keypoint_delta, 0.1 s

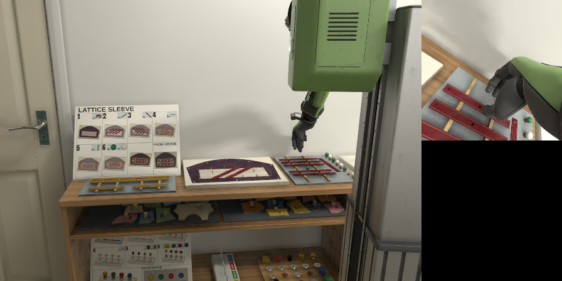R 384 478 1571, 1 100 -4, -11 4 99, 24, tips 15 27 125, 24 66 125, 6 67 126, -10 40 66. Base. Camera 548, 0 27 96, 100 0 0

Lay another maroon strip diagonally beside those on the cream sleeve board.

R501507499499502509500499500t500500500i500500500m500500500r500500500 B500500500
